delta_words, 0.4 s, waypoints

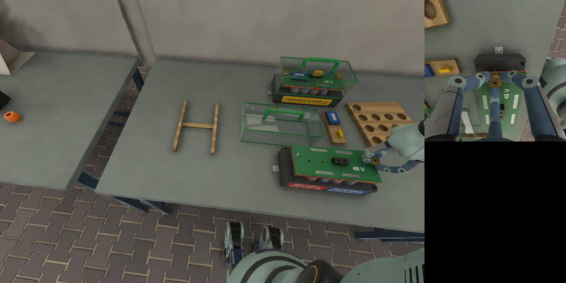R 480 456 204, 0 100 0, -61 0 -79, 20, tips 0 -18 146, 15 9 146, -16 9 146. Base. Camera 1417, 0 86 51, 100 0 0

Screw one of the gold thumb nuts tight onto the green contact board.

R left 1 up 1 tipaway 0 close 13t500501500i499500500m501499500 B500500500
